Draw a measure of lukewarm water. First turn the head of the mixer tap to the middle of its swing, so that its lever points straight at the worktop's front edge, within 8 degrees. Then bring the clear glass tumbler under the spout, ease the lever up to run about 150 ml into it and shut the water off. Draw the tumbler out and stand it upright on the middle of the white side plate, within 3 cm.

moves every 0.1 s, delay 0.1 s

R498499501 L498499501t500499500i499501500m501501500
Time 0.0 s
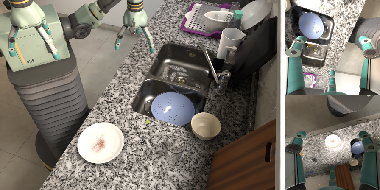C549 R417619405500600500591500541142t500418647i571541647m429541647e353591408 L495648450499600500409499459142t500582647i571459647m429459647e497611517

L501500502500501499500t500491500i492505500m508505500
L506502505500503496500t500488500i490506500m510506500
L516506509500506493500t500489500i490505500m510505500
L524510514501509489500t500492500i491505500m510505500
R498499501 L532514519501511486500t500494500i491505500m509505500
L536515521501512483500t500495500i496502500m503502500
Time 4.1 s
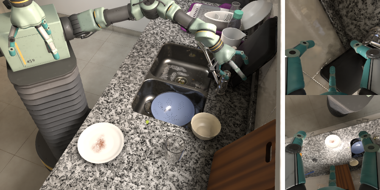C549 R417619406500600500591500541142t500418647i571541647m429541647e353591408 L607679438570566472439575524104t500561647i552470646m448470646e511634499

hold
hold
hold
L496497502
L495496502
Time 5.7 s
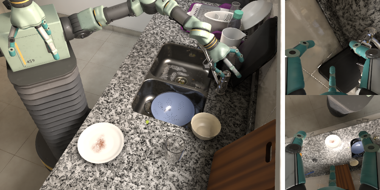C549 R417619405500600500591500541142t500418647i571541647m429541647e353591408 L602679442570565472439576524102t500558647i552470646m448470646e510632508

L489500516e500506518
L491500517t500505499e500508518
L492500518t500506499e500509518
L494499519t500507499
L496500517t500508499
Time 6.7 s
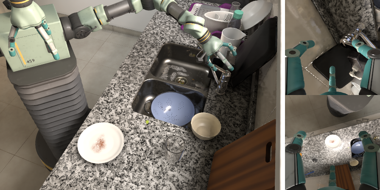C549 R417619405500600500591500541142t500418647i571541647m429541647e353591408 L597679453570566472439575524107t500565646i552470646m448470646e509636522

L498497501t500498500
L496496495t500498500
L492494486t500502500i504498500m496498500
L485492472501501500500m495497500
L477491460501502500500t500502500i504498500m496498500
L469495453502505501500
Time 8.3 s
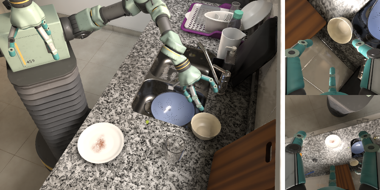C549 R417619405500600500591500541142t500418647i571541647m429541647e353591409 L560684402552575460443566550114t500565647i556468647m444468647e505622492

L458509452503512505500
L459509452502512504500
L459509452502512504500
L460508455503511504500
L463507458503510503500
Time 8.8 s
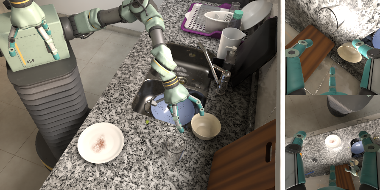C549 R417619405500600500591500541142t500418647i571541647m429541647e353591408 L542689380539581455449559562114t500565647i556468647m444468647e502623475

L471505468502508502500
L479503478501506502500
L488501489
hold
hold
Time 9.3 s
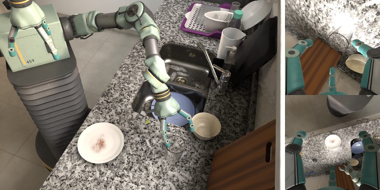C549 R417619405500600500591500541142t500418647i571541647m429541647e353591409 L532692368531583454454555569114t500565647i556468647m444468647e497625463

hold
hold
hold
hold
L499498500
hold
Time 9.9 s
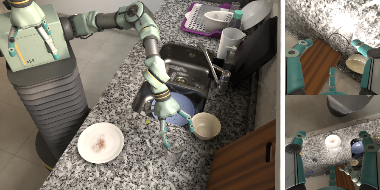C549 R417619405500600500591500541142t500418647i571541647m429541647e353591409 L532692368531583454454556569114t500565647i556468647m444468647e497625462

L499498500
hold
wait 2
L499504501
L499511500
L499520500e504516494
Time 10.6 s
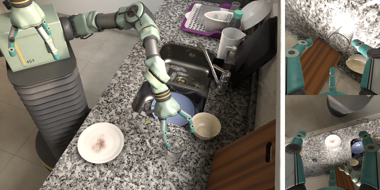C549 R417619405500600500591500541142t500418647i571541647m429541647e353591409 L532692368531583454454556569114t500565647i556468647m444468647e497626462

L500526499
L500530499
L500532499t500493500i496502500m504502500
L499529499i495502500m505503500
L499525500t500494500i495502500
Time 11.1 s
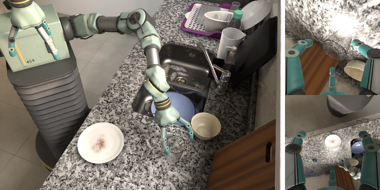C549 R417619405500600500591500541142t500418647i571541647m429541647e353591409 L533704367531583454453556569112t500564647i556468647m444468646e499632460

L499519500t500498500i496502500m503502500
L499514501m502501500
L498508501
Lt500498500i493504500m507504500
Lt500499500i500501500m501500500
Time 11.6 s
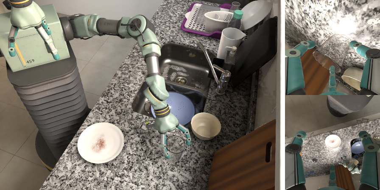C549 R417619405500600500591500541142t500418647i571541647m429541647e353591409 L533714366531583454454556569101t500558647i550471646m449471646e499637458

Lt500495500i493505500m508504500
Lt500498500i497502500m503502500
Lt500491500i490506500m510506500
Lt500490500i489506500m510506500
Lt500490500i490506500m500501500
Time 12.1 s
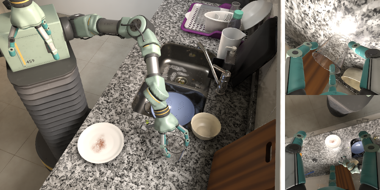C549 R417619405500600500591500541142t500418647i571541647m429541647e353591409 L533714366531583454454556569086t500554647i543475647m457475647e499637457

Lt500489500i501499500m499499500
Lt500494499i490505498m511505498
Lt500487497i480511495m523512495
Lt500482495i471518490m530518491
Li472516491m528516492
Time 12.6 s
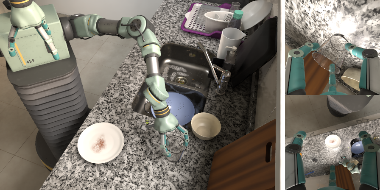C549 R417619405500600500591500541142t500418647i571541647m429541647e353591409 L533714366531583454454556569077t500546647i540477646m458476646e499637457

Li472515492
Lm528514493
Li472514492
Lm528513493
L498497501
L497491503501500501500
L496482505502500502500
L493466508504500503500
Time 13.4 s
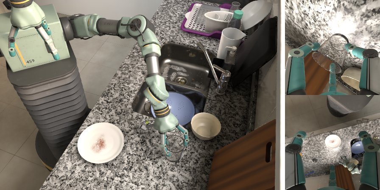C549 R417619405500600500591500541142t500418647i571541647m429541647e353591409 L533713367530584455453554570074t500544646i540479646m460478646e499636458

L492454514506500504500i471512492m528511493
L492450526507498504500
L496457540507495504500
L502473553505491503500
L507488560502488502500i470511492m529510493
